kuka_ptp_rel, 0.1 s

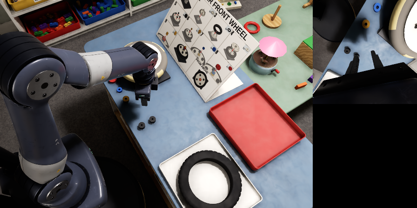R joints -18 26 97 0 57 53, 436 123 93, -1 0 -100, 58 82 -1, 39. Torso joints 412. Base. Camera 249 -266 843, 24 41 -88, 86 -51 0

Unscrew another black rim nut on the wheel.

PTP_REL {A1 -1.29, A2 1.83, A3 -4.30, A4 0.01, A5 2.55, A6 11.37}
